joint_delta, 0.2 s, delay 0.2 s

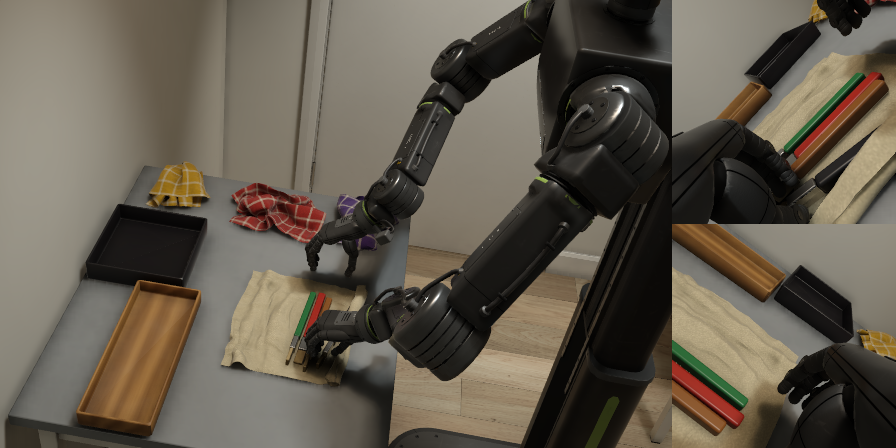R joints 34 32 -90 97 -5 -61 99, 404 -67 63, 1 13 -99, 100 -5 0, 52, tips 13 7 104, 18 72 105, 3 72 105, -11 72 102, -24 74 92. L joints 38 33 -109 91 -26 -55 111, 381 92 22, 17 -5 -98, -96 21 -17, 16, tips 13 -25 105, 18 -54 105, 4 -53 105, -10 -54 102, -23 -56 92. Torso joints 913. Base. Camera 336 1093 1111, 5 -78 -63, -98 -15 11

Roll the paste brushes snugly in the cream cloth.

R500500500501501500499499t500500500i500500500m500500500r500500500l500499500 L501492501485521513492500t500500500i500500500m500499501r500499500l500500500 B500500500
